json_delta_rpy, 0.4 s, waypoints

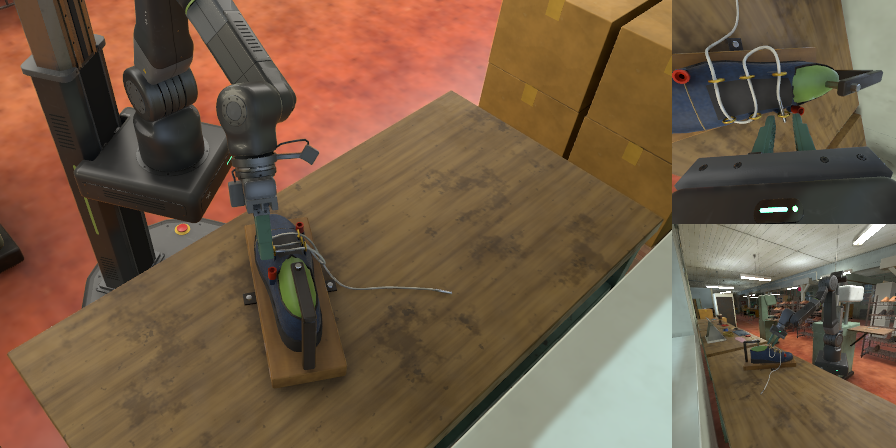R 433 -386 133, 26 -49 -83, 39 -74 55, 23. Camera 699 -1028 946, -16 66 -74, 96 27 3

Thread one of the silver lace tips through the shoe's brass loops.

{"arm": {"position": {"x": 0.2, "y": 0.2, "z": -0.6}, "rotation": {"roll": 0.0, "pitch": 0.0, "yaw": -0.2}, "grip": 0.00}}
